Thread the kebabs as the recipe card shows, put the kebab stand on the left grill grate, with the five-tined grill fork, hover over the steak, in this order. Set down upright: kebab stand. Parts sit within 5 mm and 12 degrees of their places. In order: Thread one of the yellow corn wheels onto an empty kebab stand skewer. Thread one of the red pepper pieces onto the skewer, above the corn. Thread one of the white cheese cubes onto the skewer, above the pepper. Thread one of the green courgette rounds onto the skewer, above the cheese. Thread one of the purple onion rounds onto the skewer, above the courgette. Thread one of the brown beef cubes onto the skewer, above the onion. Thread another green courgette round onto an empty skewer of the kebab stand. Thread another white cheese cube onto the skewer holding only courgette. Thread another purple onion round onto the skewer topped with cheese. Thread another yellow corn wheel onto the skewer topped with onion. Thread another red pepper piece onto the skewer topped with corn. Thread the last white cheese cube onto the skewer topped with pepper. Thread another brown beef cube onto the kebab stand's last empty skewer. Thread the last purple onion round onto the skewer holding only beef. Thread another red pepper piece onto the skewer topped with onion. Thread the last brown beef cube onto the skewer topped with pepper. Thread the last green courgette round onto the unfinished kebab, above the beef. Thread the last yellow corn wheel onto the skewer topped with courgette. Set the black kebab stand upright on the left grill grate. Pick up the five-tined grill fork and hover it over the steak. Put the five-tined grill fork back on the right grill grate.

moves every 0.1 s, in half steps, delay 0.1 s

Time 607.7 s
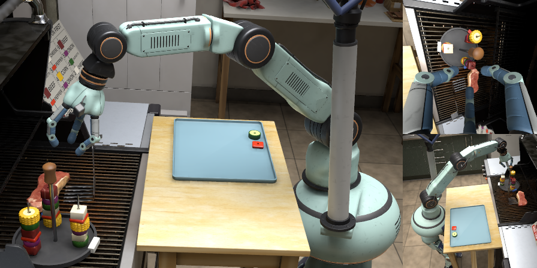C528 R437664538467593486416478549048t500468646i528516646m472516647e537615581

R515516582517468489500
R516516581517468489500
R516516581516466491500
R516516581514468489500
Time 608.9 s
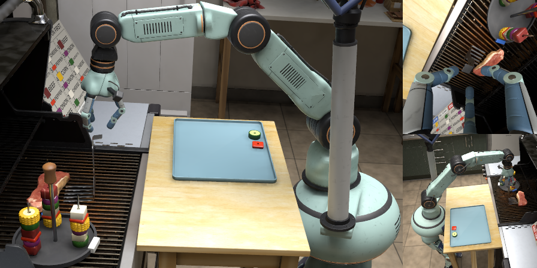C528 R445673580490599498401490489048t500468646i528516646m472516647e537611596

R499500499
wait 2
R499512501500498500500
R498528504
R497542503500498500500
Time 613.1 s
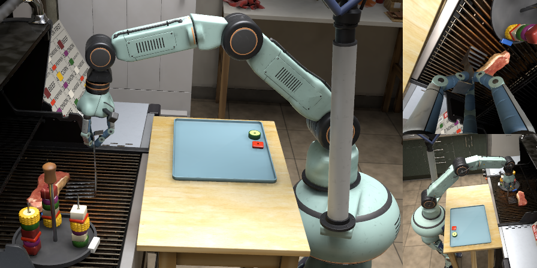C528 R442686580490599498401490487000t500490646i506504646m494504646e533616596

R487452501500500503500
R472468502500500506500
R459484503498500507500
R450498503498500507500
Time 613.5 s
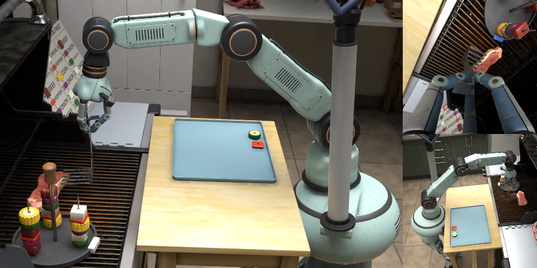C528 R439676580488599498402487487000t500490646i506504646m494504646e532617596

R450502503500500508500
R460502502500500508500
R473500501
hold
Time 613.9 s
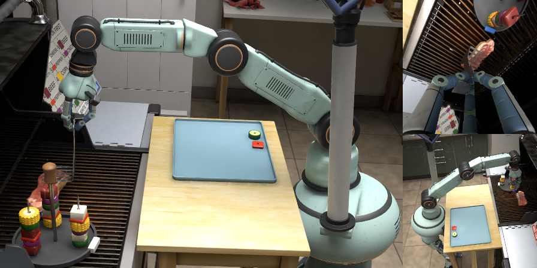C528 R428676580482598497402482487000t500490646i506504646m494504646e525627595

R497500500
hold
hold
hold
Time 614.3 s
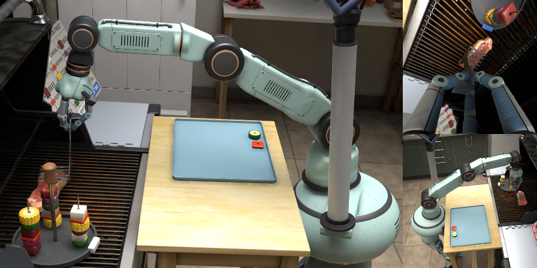C528 R427676580482598497403481487000t500490646i506504646m494504646e523630595

hold
hold
hold
hold
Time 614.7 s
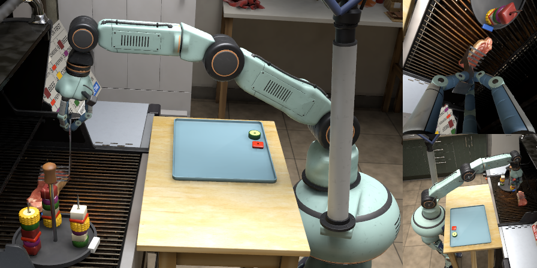C528 R427676580482598497403481487000t500490646i506504646m494504646e523630595

hold
hold
hold
hold
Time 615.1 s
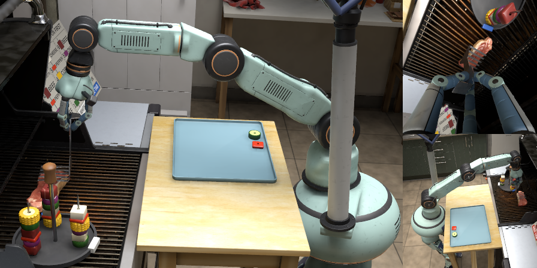C528 R427676580482598497403481487000t500490646i506504646m494504646e523630595

hold
hold
hold
hold
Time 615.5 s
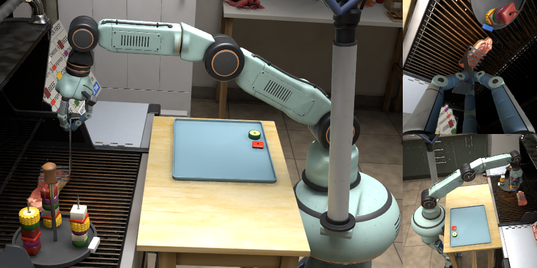C528 R427676580482598497403481487000t500490646i506504646m494504646e523630595

hold
hold
hold
hold
hold
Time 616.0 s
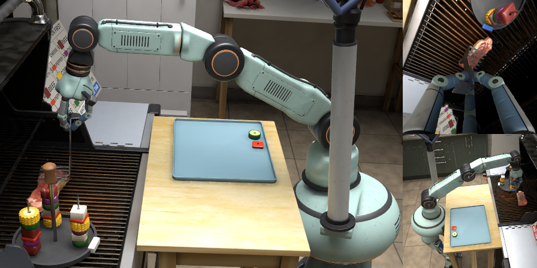C528 R427676580482598497403481487000t500490646i506504646m494504646e523630595

hold
hold
hold
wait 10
R508498500500496500500
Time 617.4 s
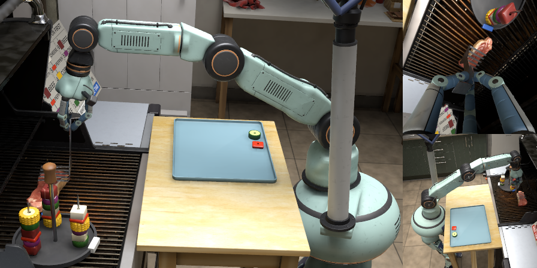C528 R427676580482598497403481487000t500490646i506504646m494504646e523630595

R523498501501492499500
R538498500502488496500
R551496499503484494500
R559496499502482493500
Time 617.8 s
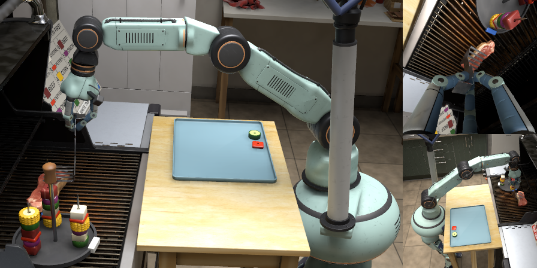C528 R431676580483599496403483482000t500490646i506504646m494504646e527623595

R559498499502482493500
R551508501502484493500
R540520501500488494500
R521536499500492497500
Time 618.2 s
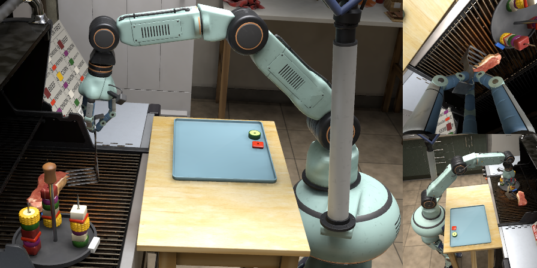C528 R444677580488599496406488469000t500490646i506504646m494504646e537612597

R510546499
R501542499
R500528500
R500512500
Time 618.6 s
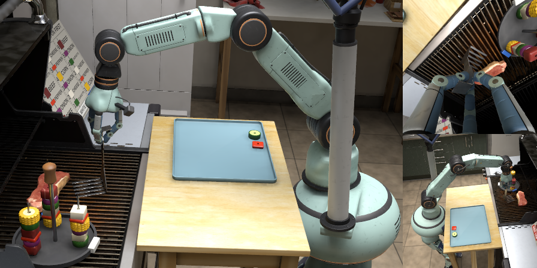C528 R447686580489599496407489465000t500490646i506504646m494504646e538610597

R500502500
hold
hold
hold
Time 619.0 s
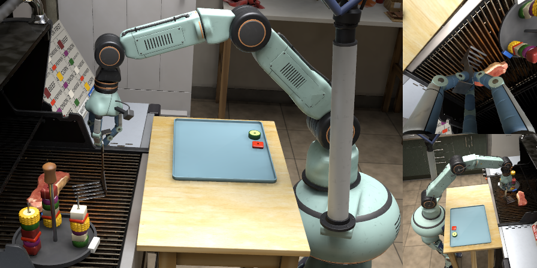C528 R447687580490599496407489465000t500490646i506504646m494504646e538611597

R500502497
R499506493
R499510493
R500512494
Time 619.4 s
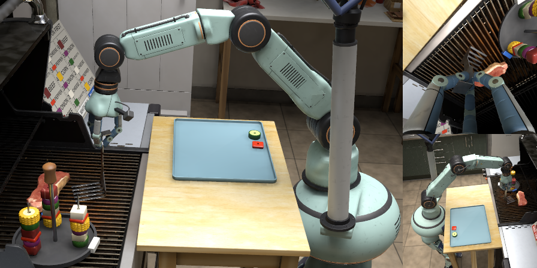C528 R447688579490599496407489465000t500490646i506504646m494504646e537611597

R501512499
R501510501
R500506500
R500502500
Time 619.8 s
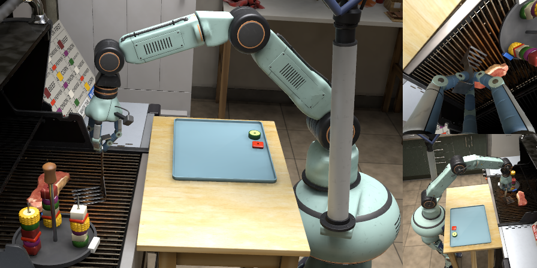C528 R447691579490599496407489465000t500490646i506504646m494504646e537611597

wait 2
Rt500504498i494496497m506496497
Rt500499500i499500500m501500500
Rt500498500i502501500m498501500
Rt500496500i504502500m496502500
Rt500490500i510506500m490506500
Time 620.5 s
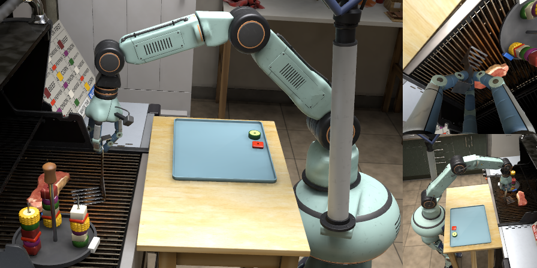C528 R447691579490599496407489465003t500488646i507505647m493504647e537611597

Rt500478500i520511500m480511500
Rt500478500i521512500m479512500
Rt500485500
Ri509505500m491505500
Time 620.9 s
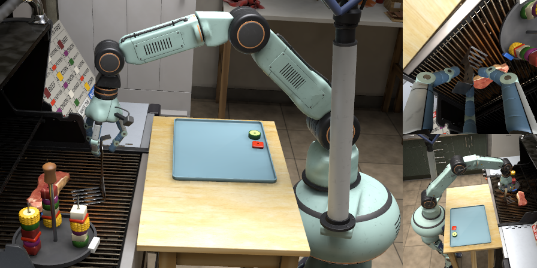C528 R447691579490599496407489465045t500467647i525515647m475515647e537612597

Rt500499500
hold
hold
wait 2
R504488502
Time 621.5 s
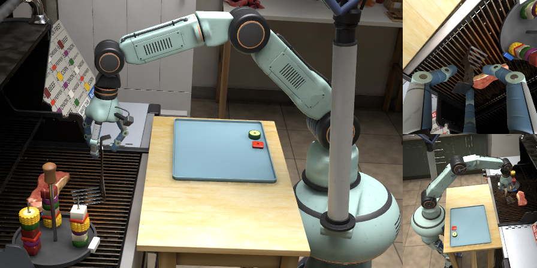C528 R447691579490599496407489465056t500464646i531518647m469518647e537612597

R507472502
R508458503
R510448505
R508438503
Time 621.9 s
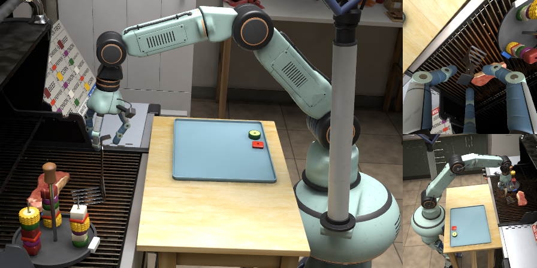C528 R448684579489599496407489465056t500464646i531518647m469518647e539610597

R511432503
R531438509
R555446520
R576456528
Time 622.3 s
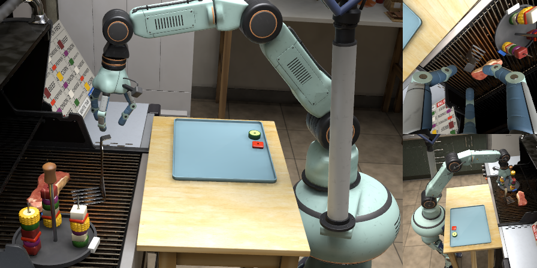C528 R454670581489599496407488465056t500464646i531518647m469518647e544605598

R584462531
R584464531
R574468526
R556476519
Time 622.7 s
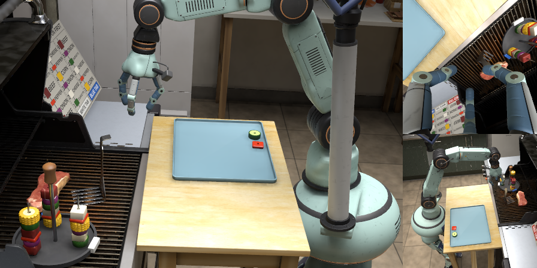C528 R471662588489599496407488465056t500464646i531518647m469518647e562593602

R536486512
R517494506
hold
hold
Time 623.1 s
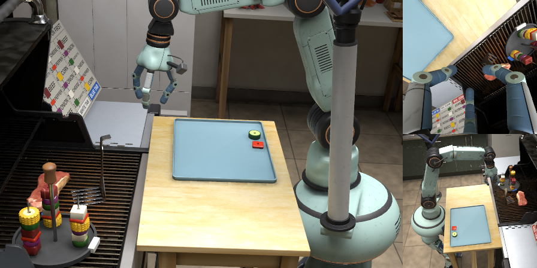C528 R478659591489599496407488465056t500464646i531518647m469518647e571590604

hold
hold
hold
hold
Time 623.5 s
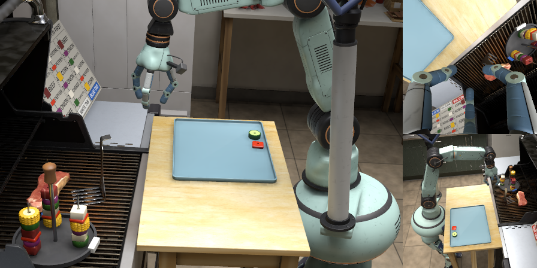C528 R478659590489599496407489465056t500464646i531518647m469518647e570590604

hold
hold
hold
hold
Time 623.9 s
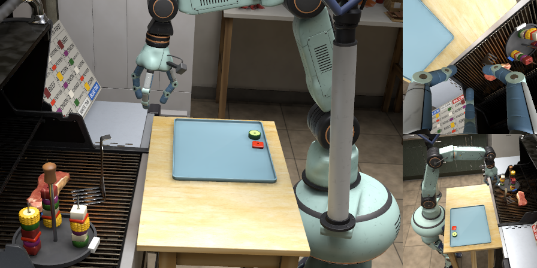C528 R478659590490599496407489465056t500464646i531518647m469518647e570590604

done
